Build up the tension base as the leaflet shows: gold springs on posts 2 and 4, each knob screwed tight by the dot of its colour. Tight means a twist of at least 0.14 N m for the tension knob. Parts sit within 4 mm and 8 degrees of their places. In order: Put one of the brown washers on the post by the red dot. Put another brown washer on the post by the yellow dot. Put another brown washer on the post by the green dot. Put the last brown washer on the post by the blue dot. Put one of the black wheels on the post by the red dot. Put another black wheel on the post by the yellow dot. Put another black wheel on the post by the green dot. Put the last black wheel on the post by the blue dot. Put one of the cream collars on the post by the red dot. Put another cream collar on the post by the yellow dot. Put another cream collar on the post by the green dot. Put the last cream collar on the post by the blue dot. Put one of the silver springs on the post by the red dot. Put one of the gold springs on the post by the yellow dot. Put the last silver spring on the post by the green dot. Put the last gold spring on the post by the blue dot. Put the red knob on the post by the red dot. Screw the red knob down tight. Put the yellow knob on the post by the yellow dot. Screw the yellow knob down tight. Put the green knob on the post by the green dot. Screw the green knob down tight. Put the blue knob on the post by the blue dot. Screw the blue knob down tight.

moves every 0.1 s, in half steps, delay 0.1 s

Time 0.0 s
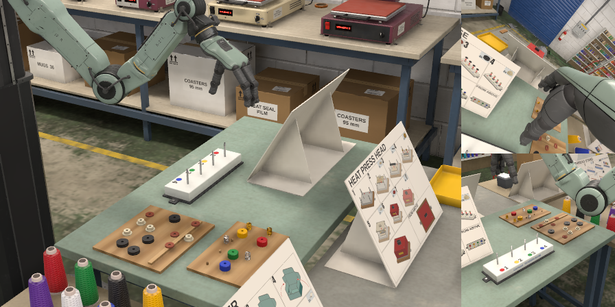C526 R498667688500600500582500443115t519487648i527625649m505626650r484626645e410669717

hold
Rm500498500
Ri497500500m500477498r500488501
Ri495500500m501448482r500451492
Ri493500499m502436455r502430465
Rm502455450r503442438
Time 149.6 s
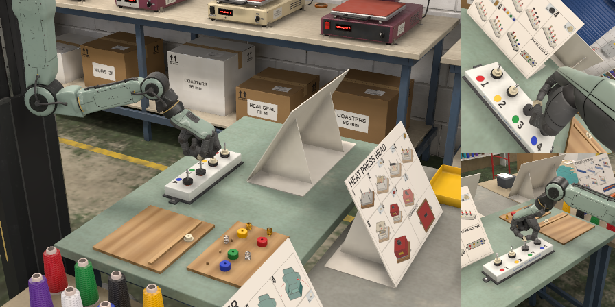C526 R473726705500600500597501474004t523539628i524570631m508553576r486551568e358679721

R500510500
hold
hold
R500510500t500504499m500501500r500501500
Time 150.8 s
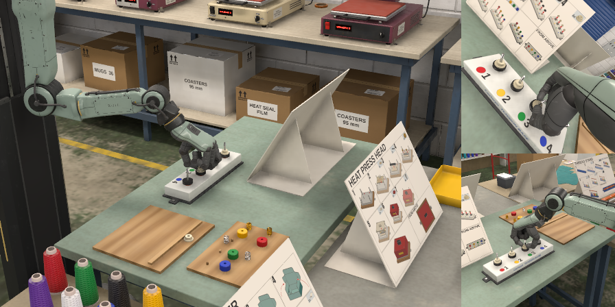C526 R473735705500600500597500474004t522538629i525570631m508553581r486550572e358679721

hold
Rm500500502r500500502
hold
Ri500499499
Rt500501500i500499500r500500499
Rt500499500i500501500m500500499
hold
Rt500498500i500501500
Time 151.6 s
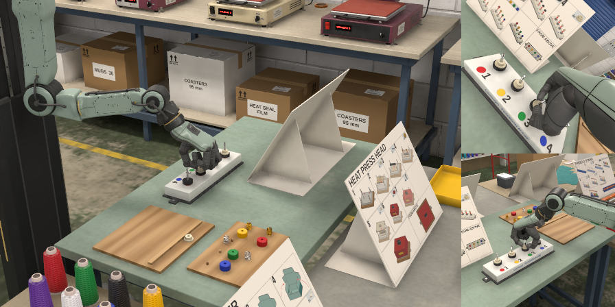C526 R473735705500600500597500474006t522537629i524571631m508553584r487549574e358679721

Ri500501500
Rt500496500i499503500
Rt500494501i499509500m500500502r500500502
Rt500497500m500500503r500499503
Rm500500504r500499504
R500498500t500502499m500500504
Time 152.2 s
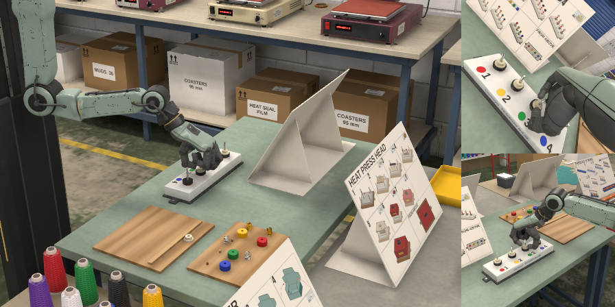C526 R473735705500600500597500474015t522531629i523578631m508553585r487549576e358679721

Rr500500502
R500496500
R500490500
R500480500
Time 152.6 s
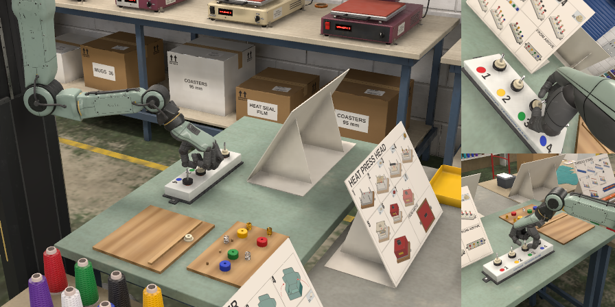C526 R473735705500600500597500474014t522533629i523580631m508553589r487548579e358679721

R500462500
R499450497500502500500
R499458479500514500500
R497472462500526500500
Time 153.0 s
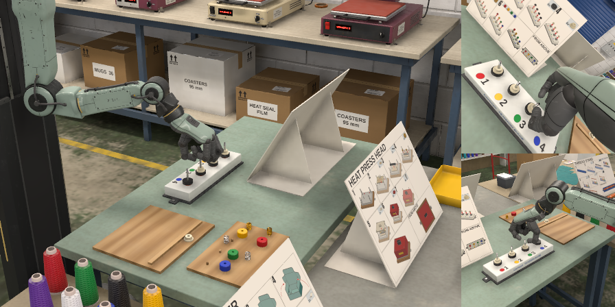C526 R473727705500600500596500474014t522533629i523580631m508553589r487548579e358679721

R497484453500532500500
R495492448500536500500
R495498448499538502500
R494500450499536502500
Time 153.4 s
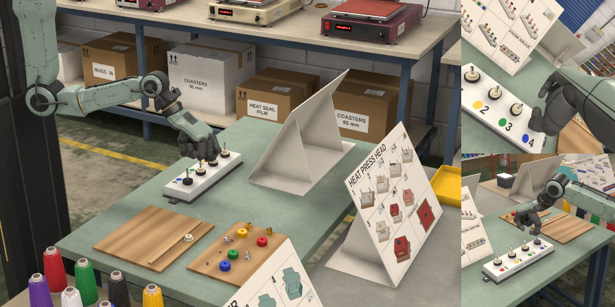C526 R472723695500600501588500452014t522533629i523580631m508553589r487548579e360679721

R494502450499536502500
R495502448498536499500
R495504448498536499500
R495504448499536502500
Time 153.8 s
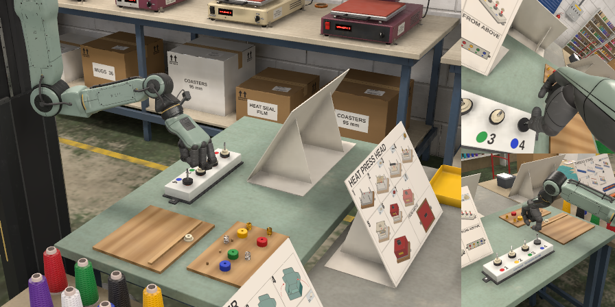C526 R471723684500600501571500429014t522533629i523580631m508553589r487548579e363679721

R497504449499536502500
R497506449497536501500
R494506450497538501500
R494506450500538500500
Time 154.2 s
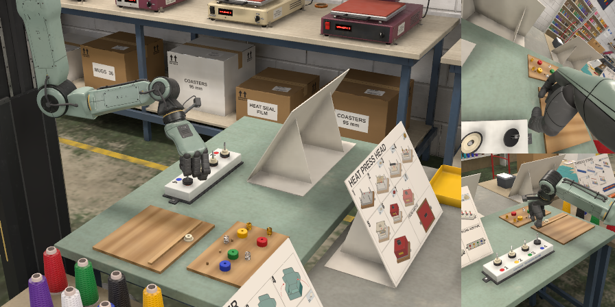C526 R470724672500600501548500413014t522533629i523580631m508553589r487548579e369679719

R497506449500536500500
R495508448499536502500
R495508448499536502500
R497508449497536501500
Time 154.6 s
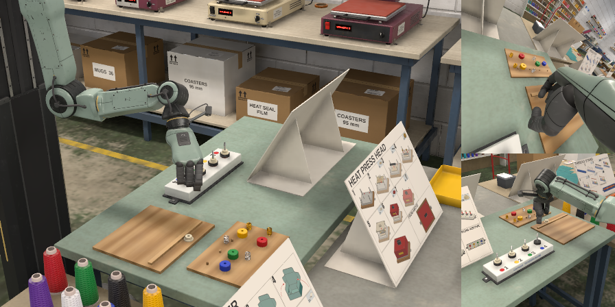C526 R469726661500600501522501402014t522533629i523580631m508553589r487548579e377679716

R496510451497536501500
R494510450500536500500
R495512448500536500500
R495514448499536502500
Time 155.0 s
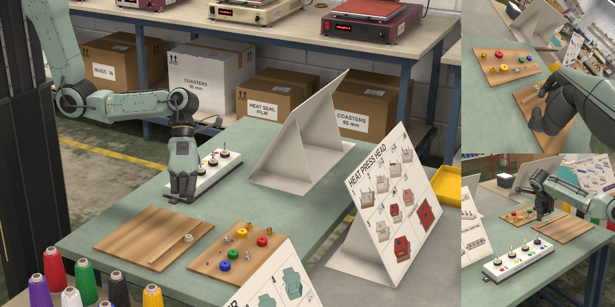C526 R468728650500600501494501400014t522533629i523580631m508553589r487548579e385677712

R495514448499536502500
R495514448500536500500
R495518453498534499500
R496520455497532501500
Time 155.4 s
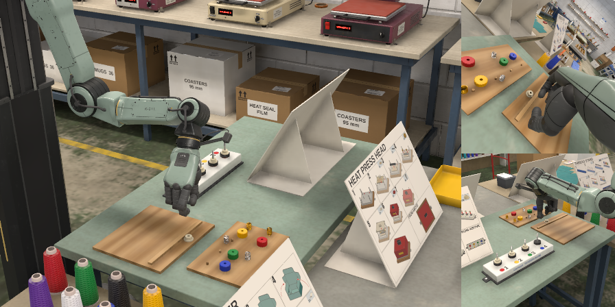C526 R466731638500600501466501406014t522533629i523580631m508553589r487548579e395674706

R496520460499528502500
R497520467500522500500
R498522478500516500500
R498522486500510500500
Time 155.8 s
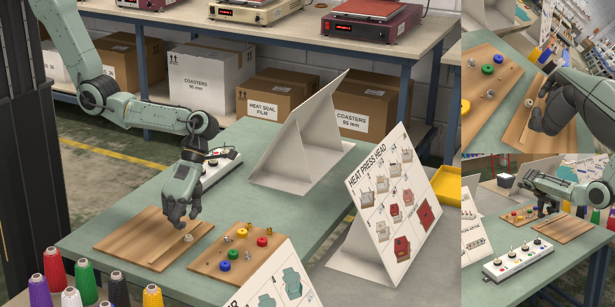C526 R466736629500600500447500415014t522533629i523580631m508553589r487548579e403670699

R498516495
R500506500
hold
hold
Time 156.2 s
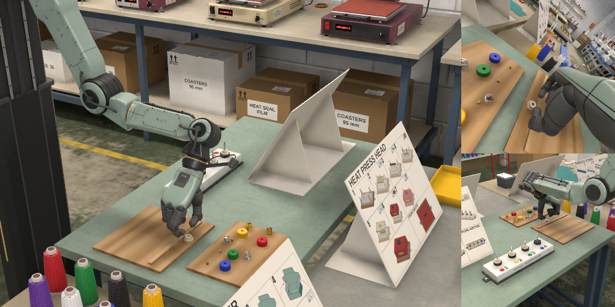C526 R465740627500600501443501418014t522533629i523580631m508553589r487548579e406668697

hold
R503510495
R506520492
R505522494
R502520496
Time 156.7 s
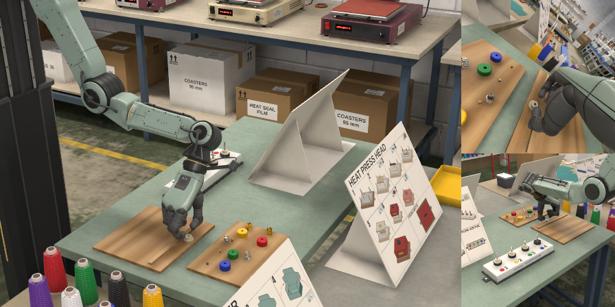C526 R466742626500600501443500418014t522533629i523580631m508553589r487548579e407668696

R501514498
R500508500
hold
hold
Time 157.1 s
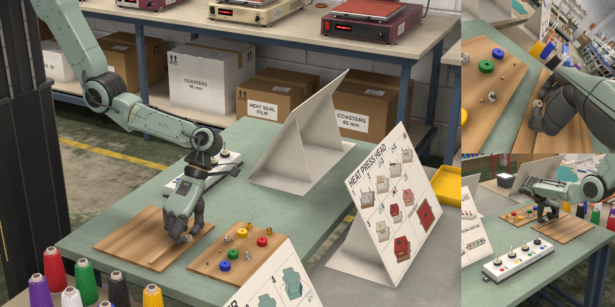C526 R466745626500600501443500418014t522533629i523580631m508553589r487548579e408667695

hold
Rt500503500i500496500
Rt500504500i500495500
Rt500504500i501495500
Ri501494500
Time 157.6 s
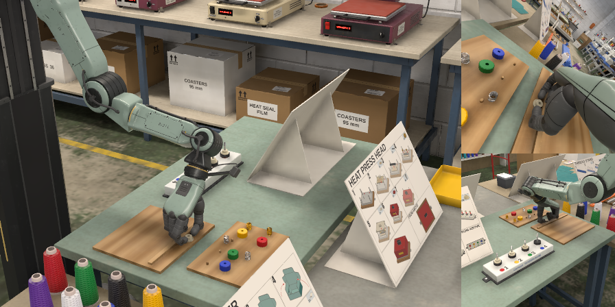C526 R466745626500600500443500418009t522536629i523576631m508553589r487548579e408667695

Rt500502500i501495500
Rt500502500i501495500
Rt500499500i500499499
Rt500501499i500497498m500500499r500500499
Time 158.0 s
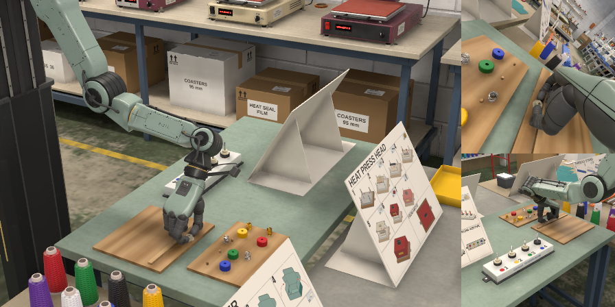C526 R466745626500600500443500418006t522537629i524572632m508553589r487548579e408667695

Rt501503498i501495497m500500496r500500496
Rt501506497i501493497
Rm500500496r500500496
Rm500500496r500500497
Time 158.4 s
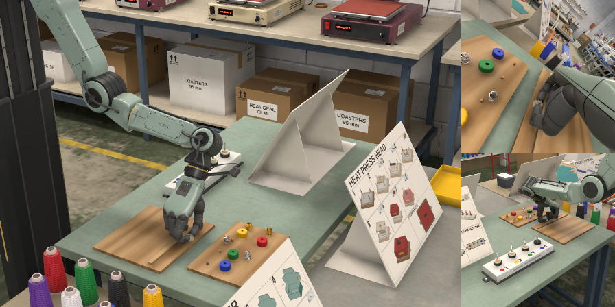C526 R466745626500600500443500418004t523538628i525569630m508553585r487548576e408667695

Rt500505499m500500496r500500497
R500498500m500500496r500501497
R500492500t500506498i501494498m500500496r500501497
R499486502
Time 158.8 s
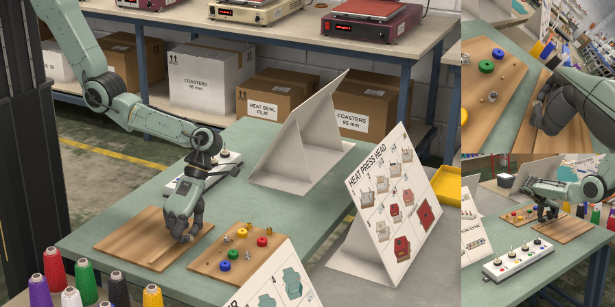C526 R466745626500600500443500418003t522538628i524569630m508553580r487549571e408667695

R499474506m500500497r500501497
R498462517500496500500
R498458535500488500500m500501498r500501498
R496460561500480500500
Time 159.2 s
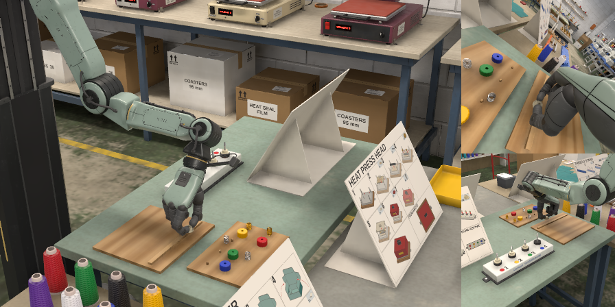C526 R466738629501600500445501416003t522538628i524569631m508553577r487550568e406669697

R494462580500476500500r500502499
R494468594499472502500
R494476598499470502500
R494480598502470501500
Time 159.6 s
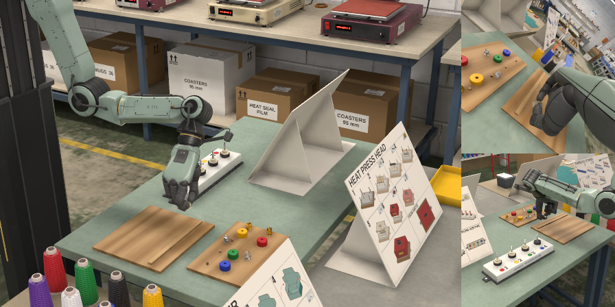C526 R465730647500600499462499407004t522538628i524569631m508554576r486552567e395675708

R493482600502468501500
R493484600502468501500
R494488598502470501500
R496490595503470499500
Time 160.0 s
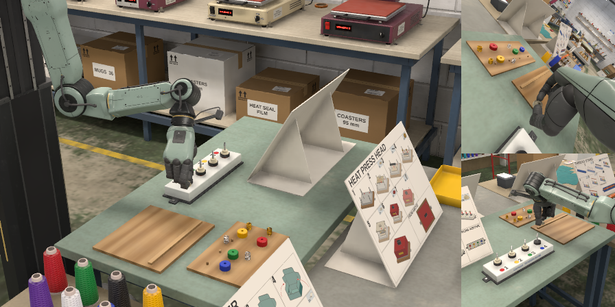C526 R464726668500600499485499401004t522538628i524569631m508554576r487552567e382678716

R496492586503474499500
R496494572502478501500
R496496556502482501500
R497496541504486502500
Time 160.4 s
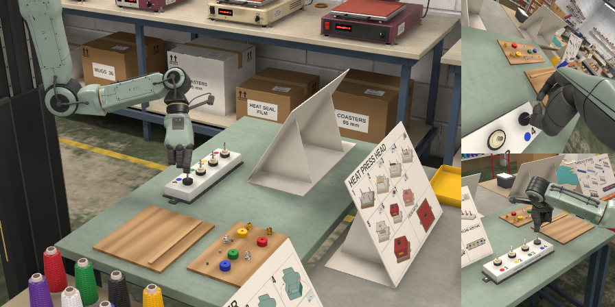C526 R463724686500600499503499400004t522538628i524569631m508554576r487552567e373679720

R499500524504492502500
R502502510
R501504503
hold
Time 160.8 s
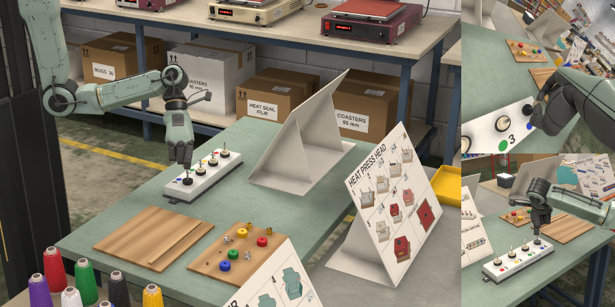C526 R463724690500600500508500400004t522538628i524569631m508554576r487552567e371679720

hold
hold
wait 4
R501504498
R504510497
